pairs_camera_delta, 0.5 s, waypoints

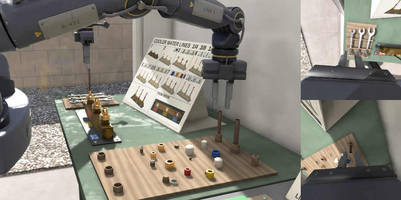R 194 12 874, -1 97 25, 100 2 -4, 22. L -265 -166 1327, -1 97 25, 35 24 -91, 24. Base. Camera 1131, 1 -97 -26

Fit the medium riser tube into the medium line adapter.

R: position x=-1 y=+54 z=+16 rotation rx=+0.0 ry=+0.1 rz=-0.1 | L: position x=+0 y=+0 z=+0 | base forward=+0 left=+0 turn_left=+0.0
